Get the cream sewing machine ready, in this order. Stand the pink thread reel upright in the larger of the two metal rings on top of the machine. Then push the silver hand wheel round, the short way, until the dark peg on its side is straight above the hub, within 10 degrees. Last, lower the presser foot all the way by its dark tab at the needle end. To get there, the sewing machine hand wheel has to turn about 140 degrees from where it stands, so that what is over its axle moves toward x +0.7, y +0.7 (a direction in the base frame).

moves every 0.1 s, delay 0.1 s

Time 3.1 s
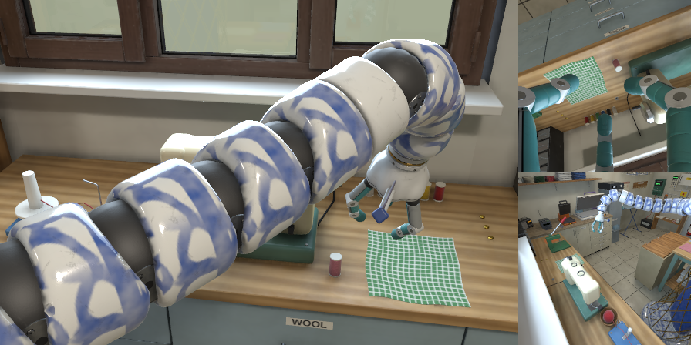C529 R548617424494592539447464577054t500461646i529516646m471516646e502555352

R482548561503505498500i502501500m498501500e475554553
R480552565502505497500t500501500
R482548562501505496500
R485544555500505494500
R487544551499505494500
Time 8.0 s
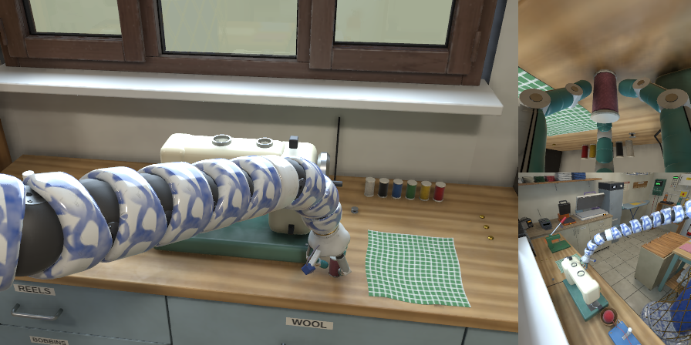C529 R542690484525591534457479588034t500476647i522513647m478513647e485599414

Rt500505500i496497500m504498500
Rt500501500i499499500m501500500
Rt500504498i494496497m506496497
Rt500508496i489494494m511493494
R499497500t500511495i486492493m514491493
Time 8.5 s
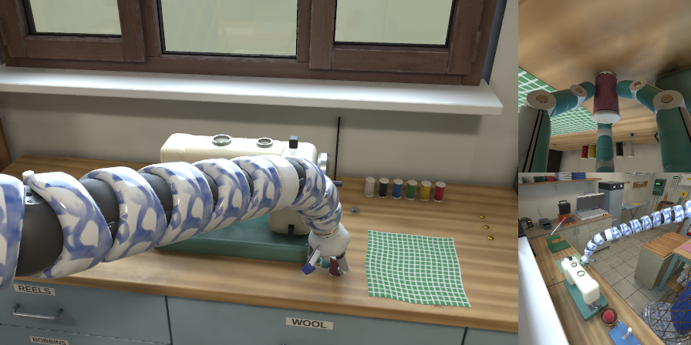C529 R542690484525591534457479588027t500480647i519511647m481511647e485598414

R499489501m513493494
R499479502
R498466504
R496455505
R489447506499500501500e496473495
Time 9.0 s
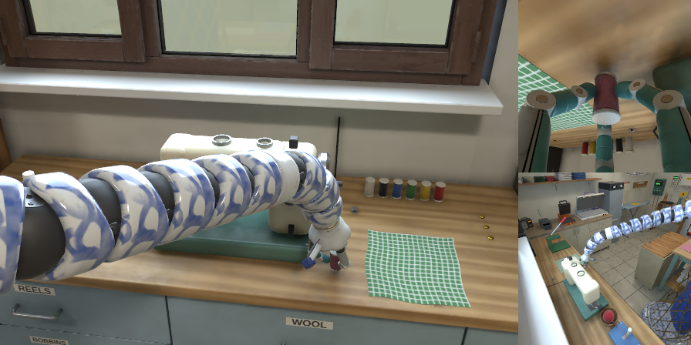C529 R543685485525591534457479588024t500481646i519511646m483510646e486595413

R482442506
R471441508
R463443507
R459445508499499501500
R459448507
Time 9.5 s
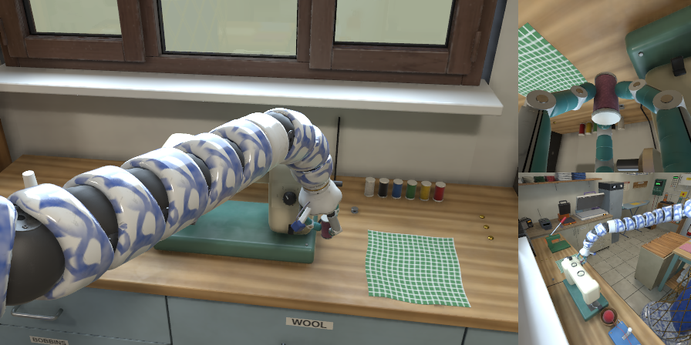C529 R535663488525591533457480588024t500481646i519511646m483510646e481584410

R467459506
R476472503498500501500
R484482502
R486486503499500501500
R487486502
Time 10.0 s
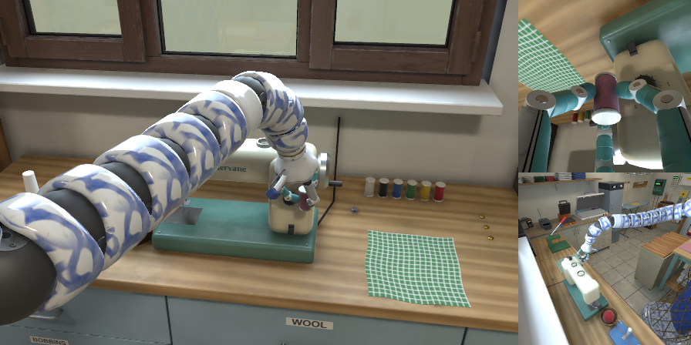C529 R523647490524592532457480588024t500481646i519511646m483510646e474576409

R487486502i487492493m511495495e492499503
R488485503e486506506
R487484504e479515512
R484480505e470518517
R480477503499500500500e465515521
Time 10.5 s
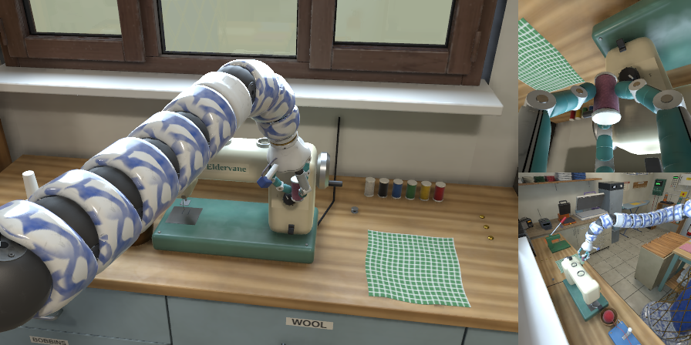C529 R519641491523592532457480588024t500481646i519510646m483510646e469576410

R477473503499500500500e464509523
R473468504e464501523
R467461505498500501500e461495526
R461454509e461487528
R456451512e462482529
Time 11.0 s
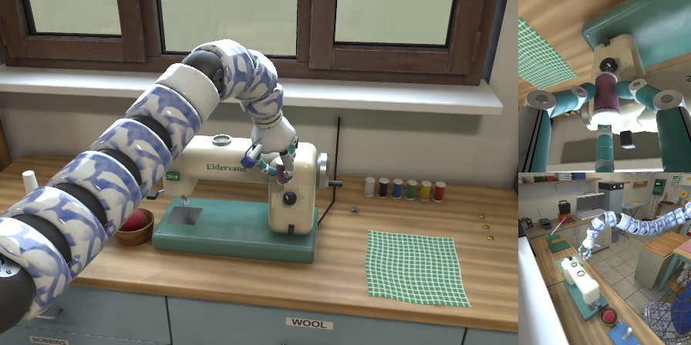C529 R510630492523592532457480588024t500481646i519510646m483510646e454579419

R453454520498500500500e468477526
R451462529
R454471538498501500500
R457484546
R463494549499500501500
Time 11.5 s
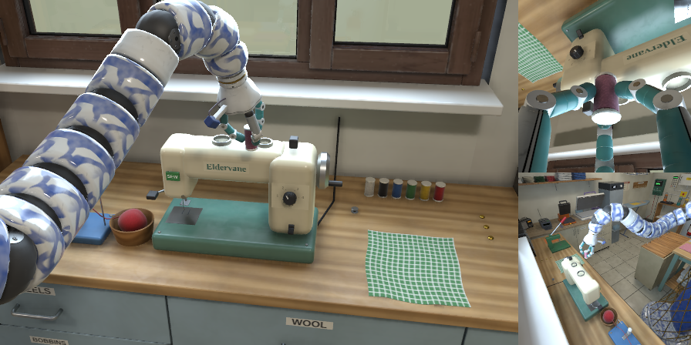C529 R492613501522593530457481588024t500481646i519510646m483510646e441571429

R468503548499500501500
R473506544
R477507538
R480506532500500500500
R484506525
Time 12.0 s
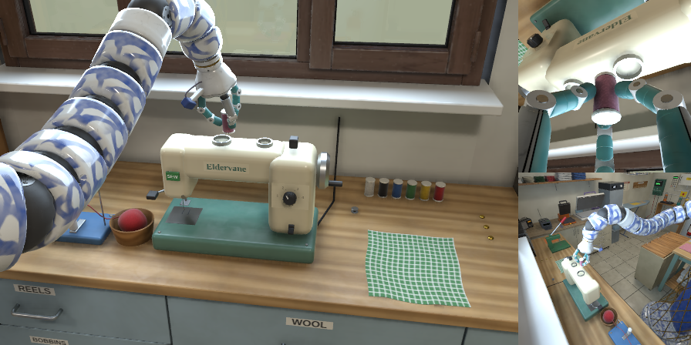C529 R480613520521594528458483589024t500481646i519510646m483510646e441565441

R488502519
R493501511
hold
R498501500
hold
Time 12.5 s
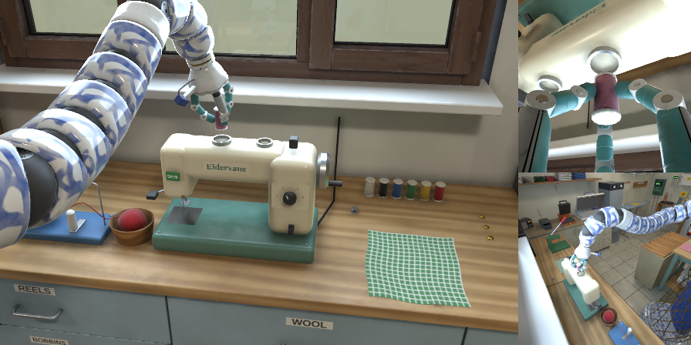C529 R475615527521594528458483589024t500481646i519510646m483510646e441563446

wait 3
R499500499
hold
Rt501510495i486493493m510495496
hold
hold
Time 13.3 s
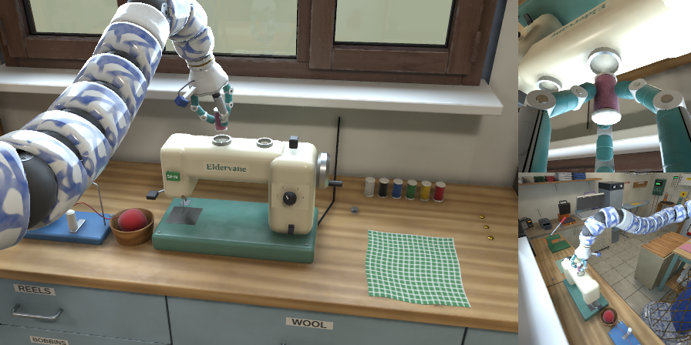C529 R475615527521594528458483589024t500481646i519510646m483510646e441564446

R499501499
R499503499499500501500
R499505499498500502500
R499506499498500502500
R500506498498500502500
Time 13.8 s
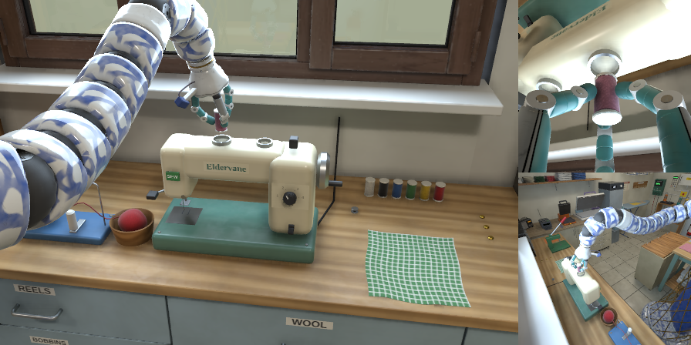C529 R475616527520594527458483589024t500482646i518511646m482510646e442564446

R499506498499500502500
R499505499
R499506499
R499506500t501509496i486491493
R499507499
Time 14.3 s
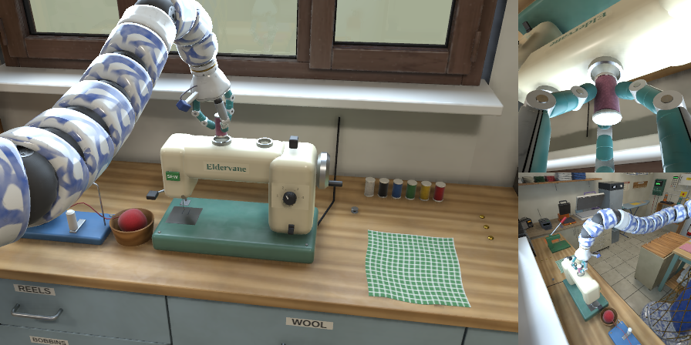C529 R476619527518595526458484589024t500482646i518511646m482510646e443564446

R499507500
R499507500
R499506500
R499506499
R499506499
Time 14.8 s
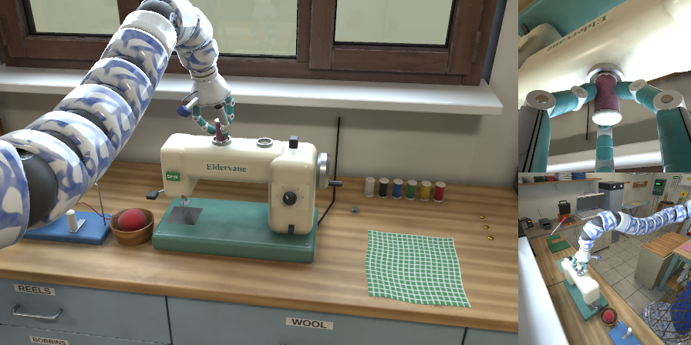C529 R476622527518595526458484589024t500482646i518511646m483510646e443566446

R499505499
R499499500
hold
hold
hold
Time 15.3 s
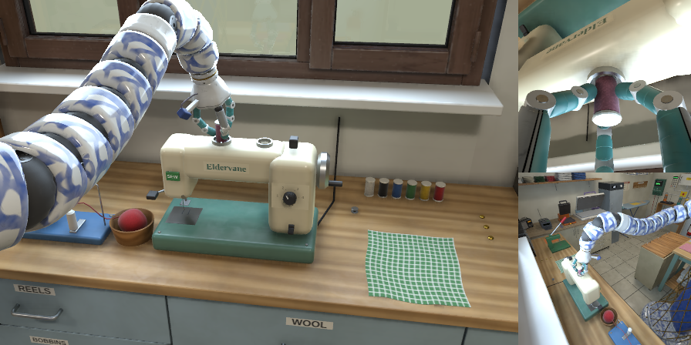C529 R476623526518595526458484589024t500482645i518511646m482510646e443567446

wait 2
Rt501507497i490492495m509497497
Rt500503499i496497498m504499499
Rt500499500i501500500m499500500
Rt500497500i502501500m497501500
Rt500495500i504502500m496502500
Rt500490500i508504500m493505500
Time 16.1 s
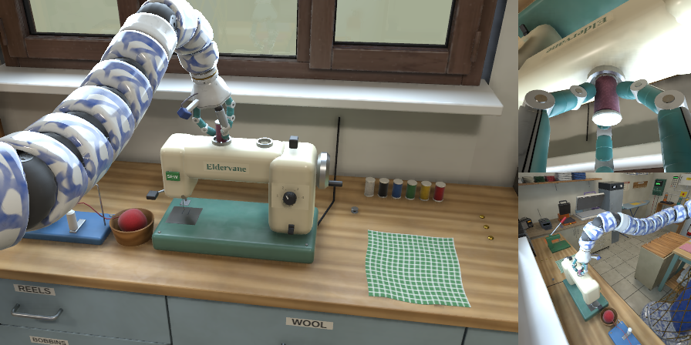C529 R476623527518595526458484589027t500480646i520512646m480510647e443567446

Ri506503500
Rt500494501m496503500
hold
hold
R498489498t500489500i510505500m490506500
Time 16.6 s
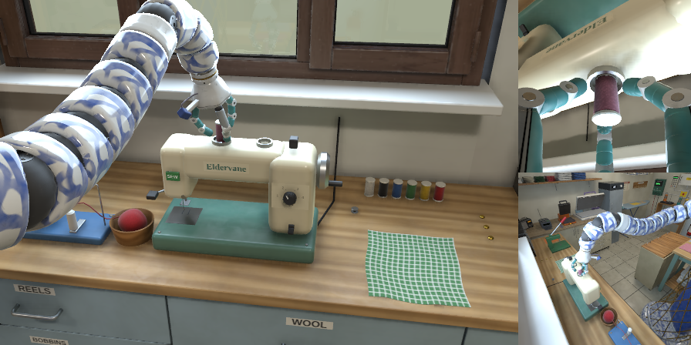C529 R476623527518595526458484589045t500470647i526515646m474515647e443567446

R498477497t500477500i520511500m480512500
R500463493t500467500i529516500m471517500e508475497
R503458488t500463500i533519500m467519500e510472492
R512468478500497498500t500472500i527516500m473516499e509484481
R521482470502495495500t500485500i517510499m483510499
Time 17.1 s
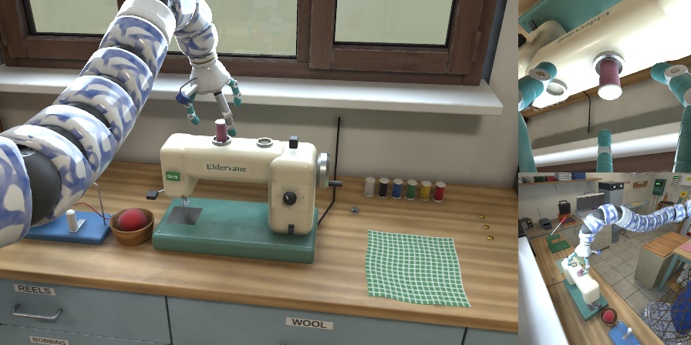C529 R476612524518595526458483589122t500430648i559534648m440534648e444561445

R525494466503493493500t500492499
R523500468503494494500t500495499
R520501474502495495500t500497499e498514476
R518501478502496495500t500500499e491518486
R516504480502496495500t500501500e483524494
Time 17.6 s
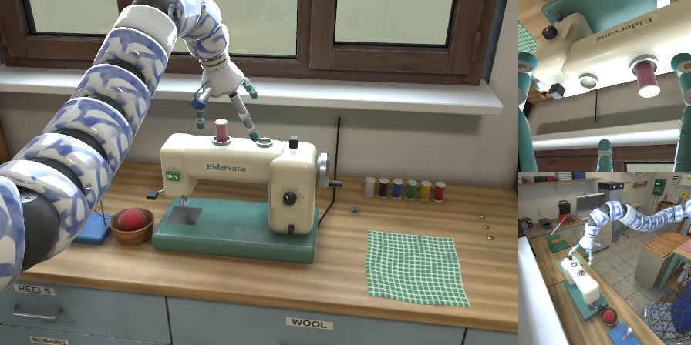C529 R486610512523592531450484585142t500417646i571541646m429541647e445563433

R517504479502496495500e479526497
R520508476502495494500e477529498
R525509472503494493500e480530498
R529514469503494492500e482533498
R535519467503493491500e490539498
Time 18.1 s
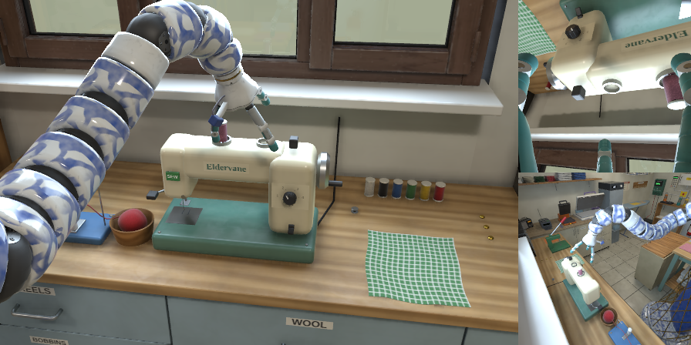C529 R495612502527589537443484580142t500418646i571541646m429541647e437574430

R542524465504492490500e499545492
R547530467504491488500
R550535469505490487500
R551538474505490487500
R551542477505490487500
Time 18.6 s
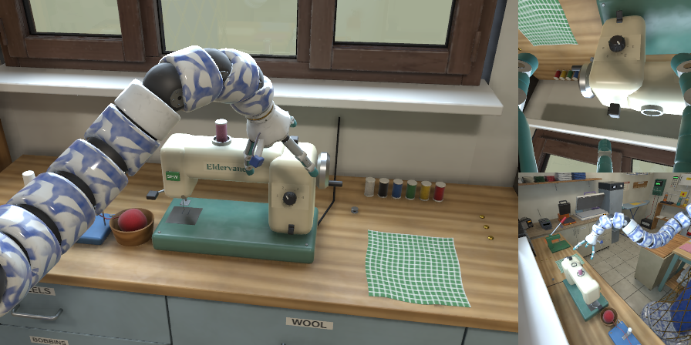C529 R514623489534582546431488572142t500418646i571541646m429541647e437590425

R551544480505490488500
R550544483506490488500
R547548486506489488500
R545549488506490488500
R537550495506490488500
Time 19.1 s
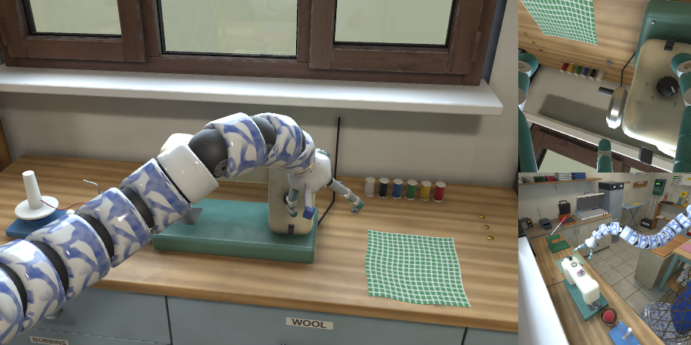C529 R535642482539572557420496560142t500418646i571541646m429541647e450606412

R528549502506491490500
R519545506506492491500
R512540509505493493500
R506533509504495494500
R504525508503496495500
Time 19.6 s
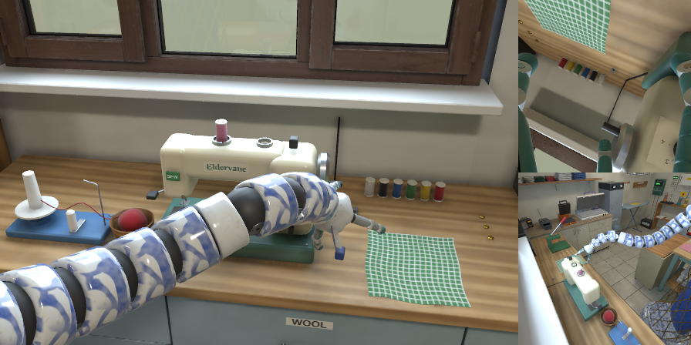C529 R546660484541563566414504550142t500418646i571541647m429541647e461619401

R501518505
hold
hold
hold
hold
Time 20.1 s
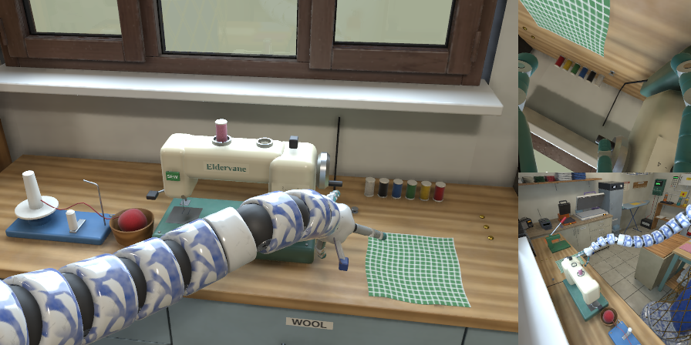C529 R547666485541561568412506548142t500418646i571541647m429541647e463622398

hold
hold
R498498502
R498498503
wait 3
R500504510e511494500
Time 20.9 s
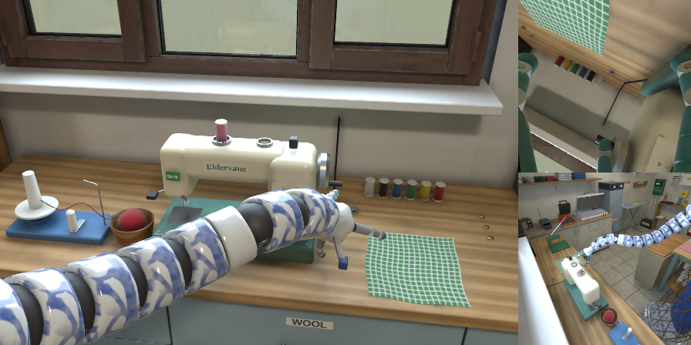C529 R547666486541561568412506548142t500418646i571541647m429541647e464622398

R501508519e518490502
R502512526e526484503
R503510527e529481506
R503504523e523481506
R502496517
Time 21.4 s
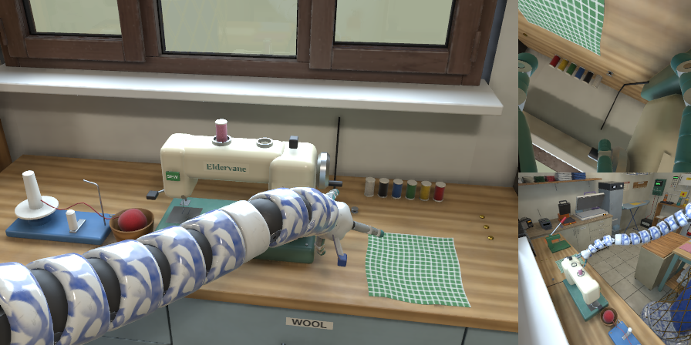C529 R547670494541561568412506548142t500418646i571541647m429541647e470618399

R500493508
R499492502
R499491498
R498491496
R498490494m495500498
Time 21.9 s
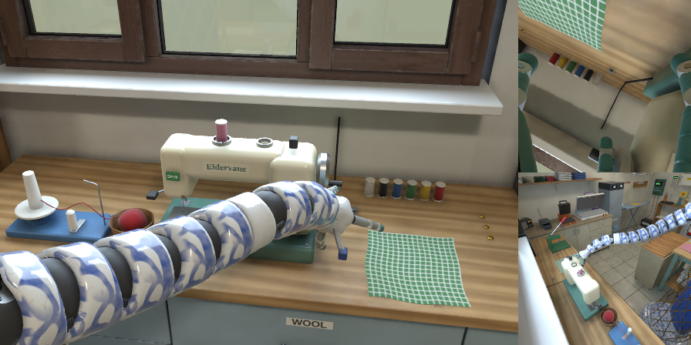C529 R548668496541561568412506548142t500418646i571541647m434541648e473615401

R497488493501500500500m493500497
R497486493m492500497
R497484493m492500496
R497484494m491500496
R498484495m491501496
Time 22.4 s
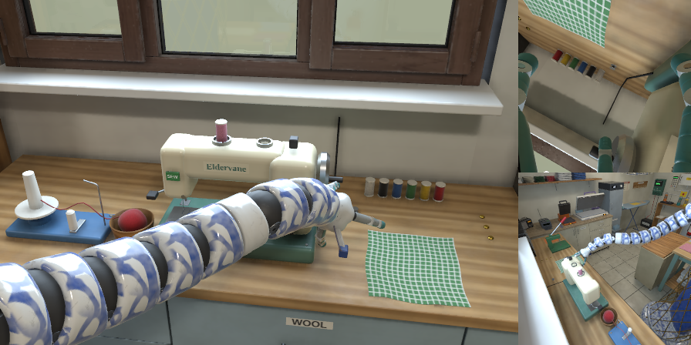C529 R548664493541560569412506547142t500418646i571541647m432539647e469616400

R499483497m493502497
R499483498m495502498
R498484501
R498485503m497502499
R499485506
